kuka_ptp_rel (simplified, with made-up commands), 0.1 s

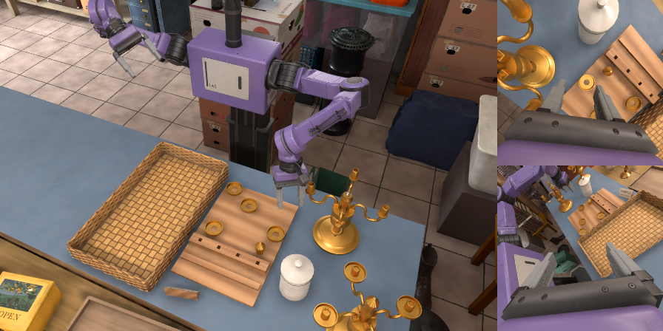R joints 142 68 80 110 119 88 -34, 399 -153 434, 17 74 -66, 88 -41 -24, 94. L joints 131 65 54 95 61 99 27, 554 423 191, 23 17 -96, 54 -84 -2, 54. Torso joints 830. Base. Camera 1272 596 1101, -64 -28 -72, -40 92 1

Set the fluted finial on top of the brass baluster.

L: PTP_REL {A1 -3.82, A2 -4.02, A3 0.83, A4 -5.76, A5 3.48, A6 -0.77, A7 -2.31}
